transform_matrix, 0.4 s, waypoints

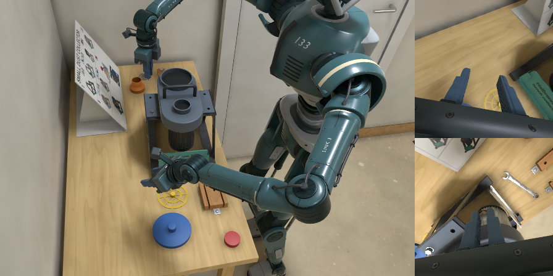R 505 -273 247, 0 0 -100, -51 -86 0, 12. L 550 153 186, 51 -51 -69, -71 -71 0, 45. Base. Camera 598 860 1084, -20 -67 -72, -97 22 6
right matrix: 0.862 -0.508 -0.002 0.505 -0.508 -0.862 0.002 -0.273 -0.002 -0.001 -1.000 0.247; gripper: 0.012
left matrix: 0.491 -0.707 0.509 0.550 -0.489 -0.708 -0.510 0.153 0.721 0.002 -0.693 0.186; gripper: 0.045
base: 0.000 0.000 0.000

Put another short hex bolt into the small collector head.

right matrix: 0.862 -0.508 0.000 0.507 -0.508 -0.862 0.004 -0.196 -0.002 -0.004 -1.000 0.244; gripper: 0.000
left matrix: 0.491 -0.707 0.509 0.550 -0.488 -0.708 -0.511 0.153 0.722 0.002 -0.692 0.186
